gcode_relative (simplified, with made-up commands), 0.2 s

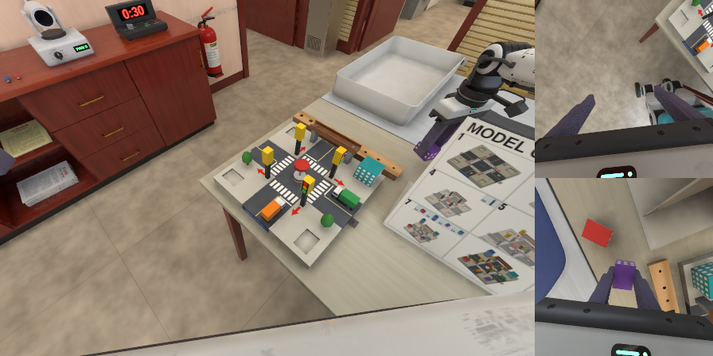R 542 -543 875, 0 -1 -100, -17 99 -1, 39. L 341 334 1163, 0 0 -100, 0 -100 0, 128. Base. Camera 144 -10 1345, 60 -8 -80, -13 -99 0

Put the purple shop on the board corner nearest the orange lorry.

T1 G91 G1 X-1.1 Y6.8 Z45.0 A0.0 B0.0 C-0.7 S35.2
